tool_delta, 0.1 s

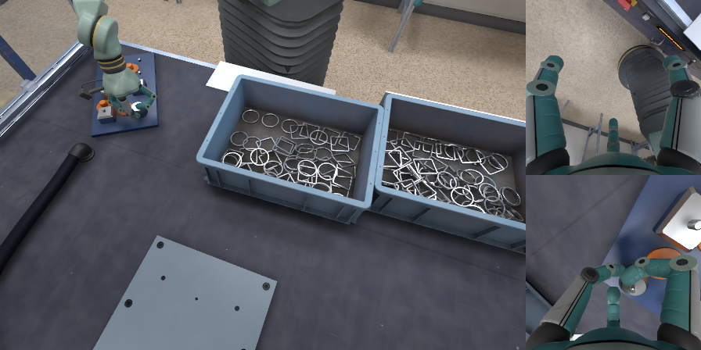R -362 635 537, 5 96 -27, -17 27 95, 17, tips 0 11 138, 16 9 108, -17 10 108. L 456 408 787, 0 100 0, -74 0 -67, 142, tips 0 82 147, 71 -41 147, -71 -41 147. Base. Camera 666, 0 87 48, 100 0 0

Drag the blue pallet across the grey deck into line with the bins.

R528513495499501500510t500513487i499501500m500500500 L499500499500500500500 B500500500
